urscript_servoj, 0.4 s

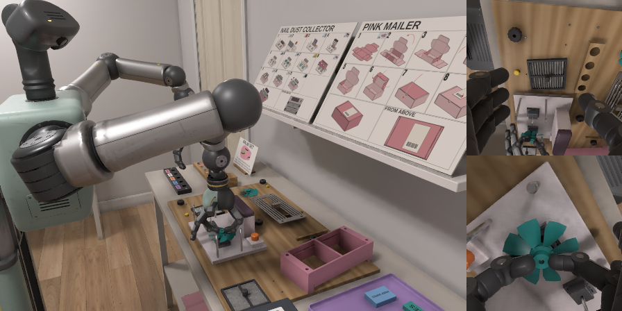R joints 107 19 -115 113 -66 7 33, 448 -59 61, 0 1 -100, -86 51 0, 12, tips 0 -18 129, 23 78 145, 0 11 130, -23 82 144. L joints 128 58 -124 117 -68 24 -31, 471 257 175, 0 -24 -97, 100 -1 0, 75, tips 0 47 145, 23 -45 147, 0 -46 147, -23 -46 147. Torso joints 662. Base. Camera 145 -936 614, 35 88 -32, 92 -39 -4
servoj([1.8676, 0.3246, -2.0108, 1.9718, -1.1438, 0.1214, 0.5771]) # right
rq_move(232) # right
set_thumb([0.000, -0.018, 0.129]) # right
set_index([0.023, 0.078, 0.145]) # right
set_middle([0.000, 0.011, 0.130]) # right
set_ring([-0.023, 0.082, 0.144]) # right
servoj([2.2331, 1.0055, -2.1622, 2.0433, -1.1862, 0.4221, -0.5449]) # left
rq_move(103) # left
set_thumb([0.000, 0.047, 0.145]) # left
set_index([0.023, -0.045, 0.147]) # left
set_middle([0.000, -0.046, 0.147]) # left
set_ring([-0.023, -0.046, 0.147]) # left
set_torso([0.662])
set_base([0.000, 0.000, 0.0000])

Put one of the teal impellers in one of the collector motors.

servoj([1.8486, 0.3189, -2.0202, 1.9623, -1.1355, 0.1029, 0.5723]) # right
rq_move(255) # right
set_thumb([0.000, -0.013, 0.128]) # right
set_middle([0.000, 0.002, 0.125]) # right
set_ring([-0.023, 0.079, 0.145]) # right
rq_move(102) # left
set_index([0.023, -0.045, 0.146]) # left
set_ring([-0.023, -0.046, 0.146]) # left
set_base([0.000, 0.000, -0.0001])
